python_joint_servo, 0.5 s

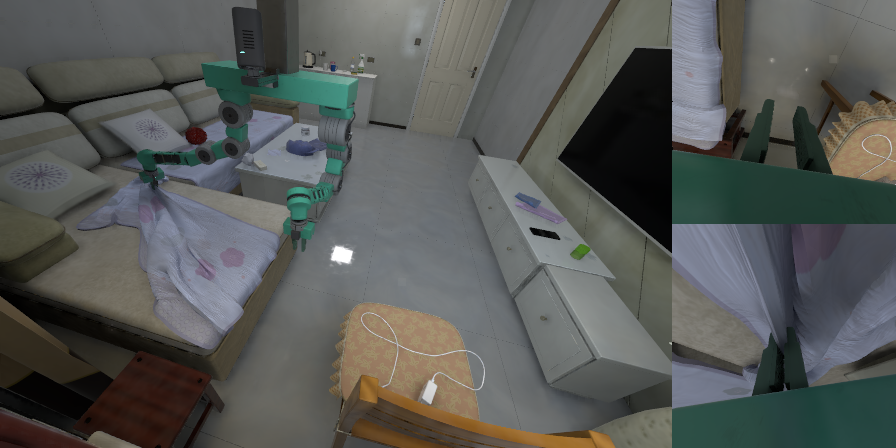R joints 81 10 46 27 14 -79 53, 64 -858 476, -8 -31 -95, 94 -34 3, 4. L joints -2 -38 61 91 61 -149 65, 360 222 618, 1 0 -100, -3 100 0, 26. Torso joints 20. Base. Camera 1012 506 1334, -76 -16 -63, -28 96 9
right.servo_j([1.420, 0.181, 0.801, 0.477, 0.251, -1.371, 0.927])
right.gripper.move(0.004)
left.servo_j([-0.042, -0.667, 1.066, 1.590, 1.067, -2.605, 1.140])
left.gripper.move(0.026)
torso.move(0.020)
base.move(0.000, 0.000, 0.000)

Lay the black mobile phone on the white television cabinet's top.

right.servo_j([1.455, 0.097, 0.960, 0.610, 0.283, -1.403, 0.885])
right.gripper.move(0.001)
left.servo_j([-0.043, -0.667, 1.066, 1.590, 1.067, -2.604, 1.141])
